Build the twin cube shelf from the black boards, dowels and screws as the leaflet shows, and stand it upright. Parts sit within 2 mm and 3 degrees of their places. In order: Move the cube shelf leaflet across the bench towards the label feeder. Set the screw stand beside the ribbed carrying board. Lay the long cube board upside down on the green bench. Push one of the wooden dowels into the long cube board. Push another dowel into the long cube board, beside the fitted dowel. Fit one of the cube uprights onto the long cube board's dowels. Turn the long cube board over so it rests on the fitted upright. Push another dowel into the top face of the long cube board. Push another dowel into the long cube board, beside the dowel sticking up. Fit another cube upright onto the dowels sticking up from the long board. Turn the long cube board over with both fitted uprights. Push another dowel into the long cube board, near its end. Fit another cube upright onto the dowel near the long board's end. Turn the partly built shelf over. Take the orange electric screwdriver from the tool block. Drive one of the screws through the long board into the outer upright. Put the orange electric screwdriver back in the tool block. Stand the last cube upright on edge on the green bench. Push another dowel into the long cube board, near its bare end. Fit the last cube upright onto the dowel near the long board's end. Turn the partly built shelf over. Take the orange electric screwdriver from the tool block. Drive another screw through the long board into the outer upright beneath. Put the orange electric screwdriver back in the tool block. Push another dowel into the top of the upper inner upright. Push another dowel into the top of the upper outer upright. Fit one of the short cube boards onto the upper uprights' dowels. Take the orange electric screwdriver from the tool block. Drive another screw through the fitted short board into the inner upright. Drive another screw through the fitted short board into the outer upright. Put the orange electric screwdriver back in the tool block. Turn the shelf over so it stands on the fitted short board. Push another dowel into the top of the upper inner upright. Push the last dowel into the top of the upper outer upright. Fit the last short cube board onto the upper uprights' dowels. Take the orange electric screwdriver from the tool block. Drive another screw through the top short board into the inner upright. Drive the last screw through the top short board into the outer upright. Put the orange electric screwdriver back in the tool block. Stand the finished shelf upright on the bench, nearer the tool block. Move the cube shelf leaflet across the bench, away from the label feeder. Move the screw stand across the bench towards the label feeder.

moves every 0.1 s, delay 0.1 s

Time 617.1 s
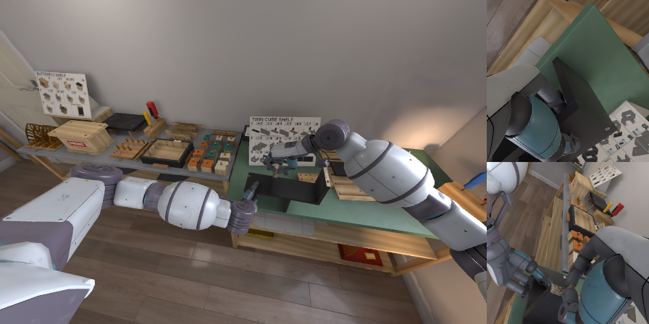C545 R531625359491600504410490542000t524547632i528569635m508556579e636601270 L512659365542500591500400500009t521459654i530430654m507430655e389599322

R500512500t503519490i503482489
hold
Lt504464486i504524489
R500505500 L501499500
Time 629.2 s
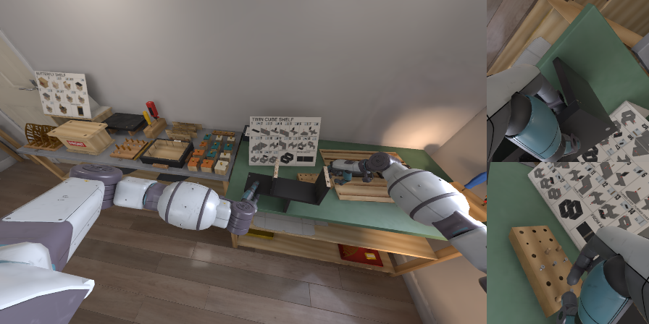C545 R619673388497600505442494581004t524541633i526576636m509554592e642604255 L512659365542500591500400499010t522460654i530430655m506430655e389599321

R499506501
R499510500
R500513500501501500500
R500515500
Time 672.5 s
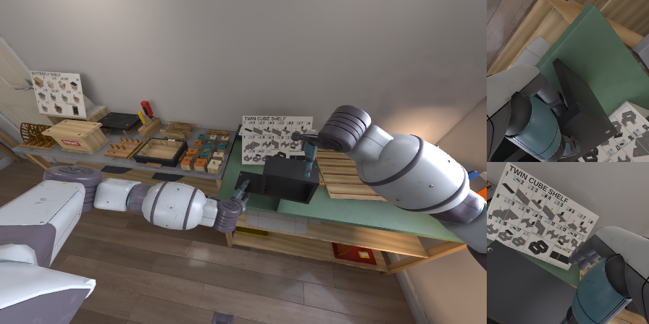C545 R557608359502600503523496597119t522486652i530629654m506630654e640594270 L500660368542499591500400499010t520463655i529433653m506433654e378595316

L485502503 B499485501
L484502503 B499484501
L483501503 B500484500
L483501503 B500483500
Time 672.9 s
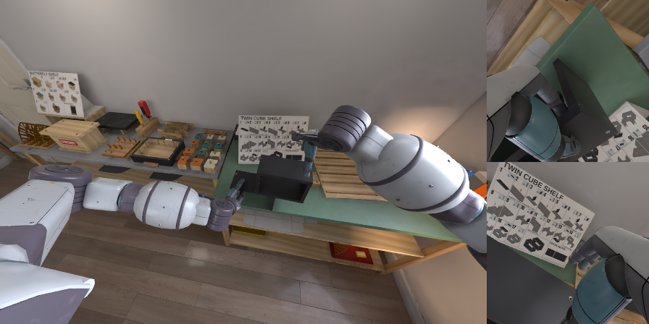C545 R557608359502600503523496597119t522486652i530629654m506630654e641594270 L494660369542499591500400499010t520464655i529433653m506433654e373591313

L483502503 B500483500
L482502504 B500482500
L482501504 B500482500
L482501504 B499482500
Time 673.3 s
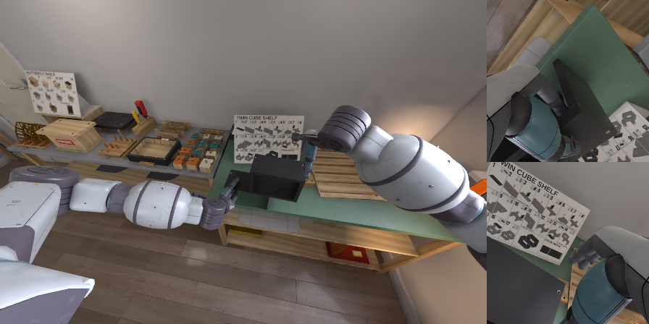C545 R557608359502600503523496597119t522486652i530629654m506630654e641594270 L487660370542499591500400499010t520464655i529434653m506433654e367588310

L482501504 B499482500
L482501504 B499482500
L482502504 B500482500
L482502504 B500482500
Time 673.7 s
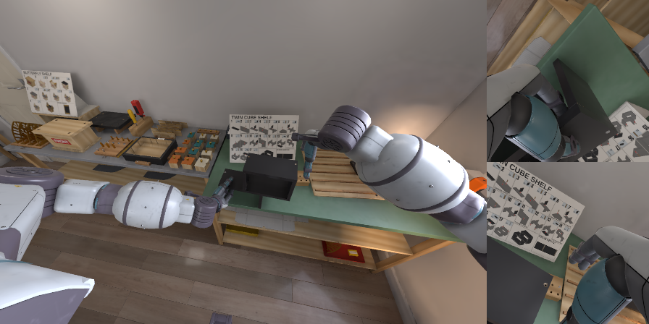C545 R557608359502600503523496597119t522486652i530629654m506630654e640594270 L480660372542499591500400499010t520464655i529433653m506433654e362586307

L482501504 B500481500
L482501504 B500481500
L482501504 B500482500
L483502504t501481495i500508497e489489493 B499482500
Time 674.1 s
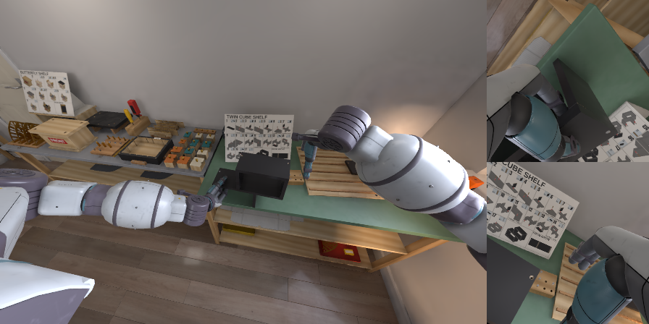C545 R557608359502600503523496597119t522486652i530629654m506630654e640594270 L473660373542499591500400499010t520464655i529434653m506433654e357583303

L483502504 B499482500
L483501504 B500483500
L484502503 B500483500
L484502504 B500483500
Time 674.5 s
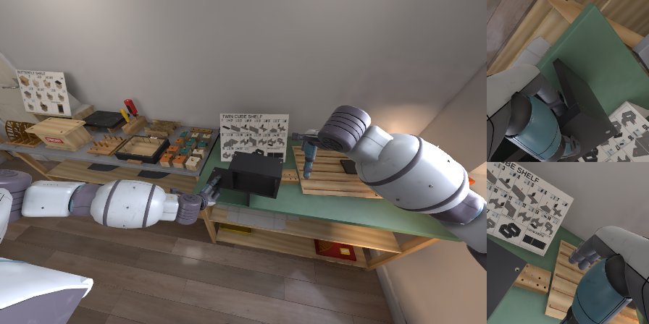C545 R557608359502600503523496597119t522486652i530629654m506630654e640594270 L466660375542499591500400499010t520463655i529433653m506433654e353579300

L484502504 B499484500
L485501504 B500485500
L485502503 B500485500
L486502503 B500485501
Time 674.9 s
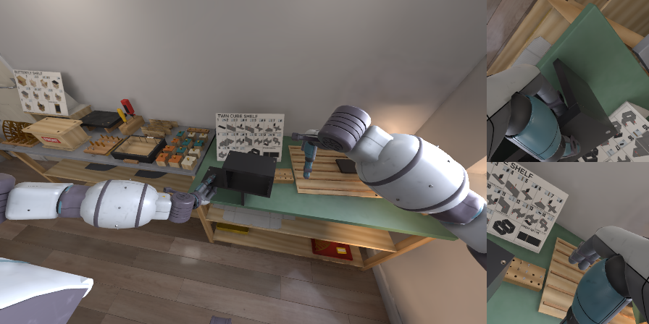C545 R557608359502600503523496597119t522486652i530629654m506630654e640594270 L459660376542499591500400499010t520464655i529433653m506433654e349577296

L487502504 B499486501
L487502503 B499486500
L487501503 B500487500
L488502503499501500500 B500488500
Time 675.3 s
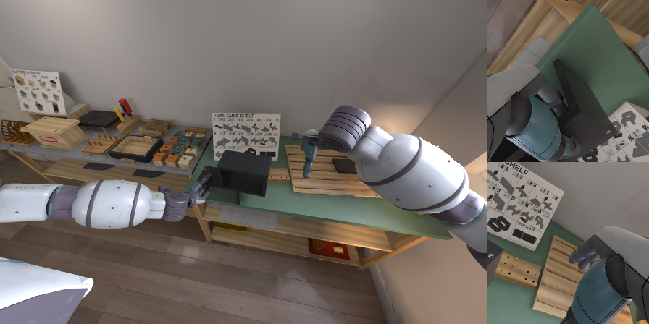C545 R557608359502600503523496597119t522486652i530629654m506630654e640594270 L454660377542499591500400499010t520464655i529434653m506433654e346575293

L490502503 B500489500
L490502502 B500490500
L491501502 B500491500
L492502502 B500491500
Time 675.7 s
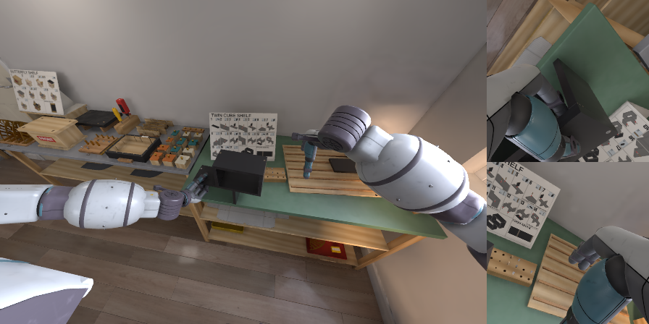C545 R557608359502600503523496597119t522486652i530629654m506630654e640594270 L449660378543500591500400499010t520464655i529434653m506433654e344573290

L493502502 B500492500
L494502502 B500493500
L495502502 B500494500
L496502502 B500495500
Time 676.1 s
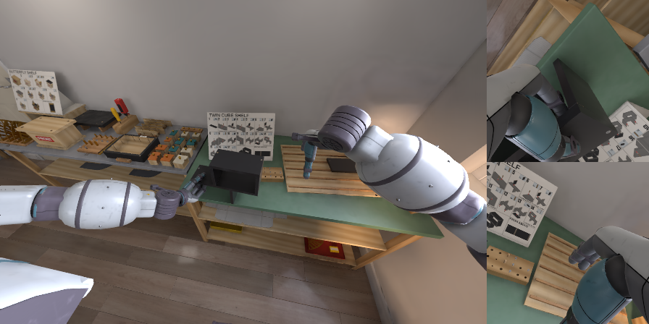C545 R557608359502600503523496597119t522486652i530629654m506630654e640594270 L446660379542500591500400499010t520464655i529434653m506433654e343571288

L497502501 B500496500
L498502501 B499497500
L499502501
hold
